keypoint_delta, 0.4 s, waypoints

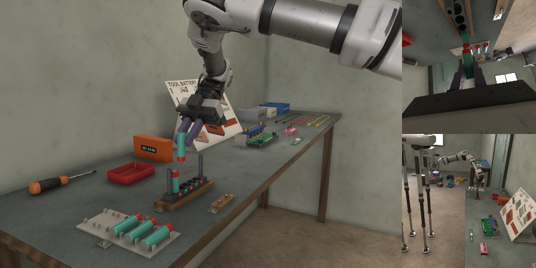R -43 176 726, -41 65 -63, 84 1 -54, 20. Base. Camera 323, 0 22 98, 100 1 0

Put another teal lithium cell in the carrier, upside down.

R498535502510498490494496501 B500500500
